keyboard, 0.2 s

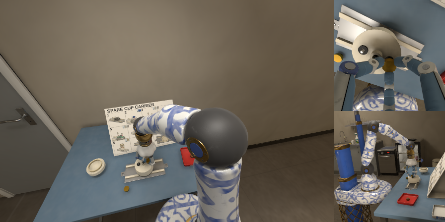R -97 584 342, 0 100 0, 99 0 12, 20, tips 0 -18 145, 16 9 146, -15 9 145. Base. Camera 678, 0 60 80, 100 0 0

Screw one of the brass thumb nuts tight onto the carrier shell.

> e24 x15 thumb 0 -8 4 index 11 6 7 middle -10 5 6
